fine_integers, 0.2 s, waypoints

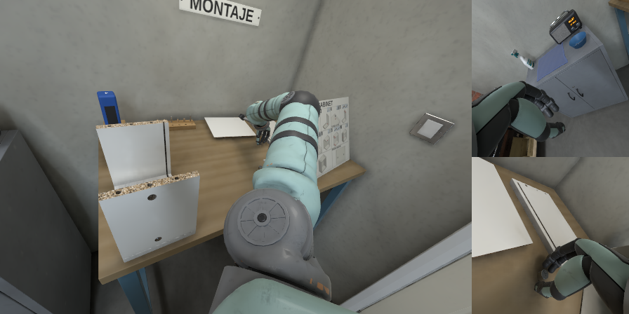R 199 -855 16, -2 -4 -100, -41 -91 4, 24, tips 13 21 104, 20 57 106, 5 58 105. L 401 327 304, 0 0 -100, -97 26 0, 18, tips 13 -24 104, 20 -54 105, 5 -54 105. Base. Head -70 33. Camera 119 -85 452, 19 -79 -59, -92 -35 17
19938,-85460,1613,30338,-6526,-155,2428,1257,2065,10439,1996,5736,10566,544,5771,10522,40097,32688,30382,19094,-24940,-42,1755,1271,-2409,10433,1999,-5399,10504,546,-5449,10528,0,0,0,-12161,5731

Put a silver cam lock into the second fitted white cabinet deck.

20013,-85538,1507,30308,-6657,-142,825,1265,2834,10440,1995,4675,10567,544,4884,10521,40087,32728,30374,18924,-25078,-11,1837,1254,-2405,10436,2005,-5416,10509,542,-5433,10552,1,-36,11,-12159,5731
